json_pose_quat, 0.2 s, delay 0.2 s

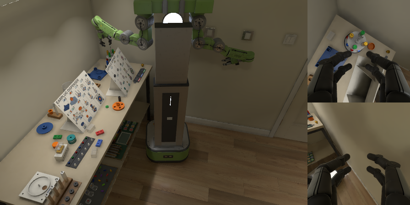R 268 -546 159, 67 51 -54, 60 -80 0, 40, tips 18 -28 147, 18 28 146, -18 28 146, -18 -28 147. L 395 579 298, 34 -13 -93, 18 -96 20, 34, tips 18 25 147, 18 -25 147, -18 -25 147, -18 25 147. Base. Camera -1507 132 1150, 77 0 -64, -1 -100 -1
{"right": {"position": [0.268, -0.546, 0.159], "rotation": [0.153, -0.832, -0.280, -0.454], "gripper": 0.040, "thumb": [0.018, -0.028, 0.147], "index": [0.018, 0.028, 0.146], "middle": [-0.018, 0.028, 0.146], "ring": [-0.018, -0.028, 0.147]}, "left": {"position": [0.395, 0.579, 0.298], "rotation": [0.084, 0.977, 0.106, 0.163], "gripper": 0.034, "thumb": [0.018, 0.025, 0.147], "index": [0.018, -0.025, 0.147], "middle": [-0.018, -0.025, 0.147], "ring": [-0.018, 0.025, 0.147]}, "base": [0.000, 0.000, 0.000]}

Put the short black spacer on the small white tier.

{"right": {"position": [0.263, -0.546, 0.161], "rotation": [0.153, -0.831, -0.280, -0.456], "index": [0.018, 0.029, 0.146], "ring": [-0.018, -0.028, 0.146]}, "left": {"position": [0.389, 0.580, 0.301], "rotation": [0.084, 0.977, 0.106, 0.166]}, "base": [-0.073, -0.018, 0.132]}
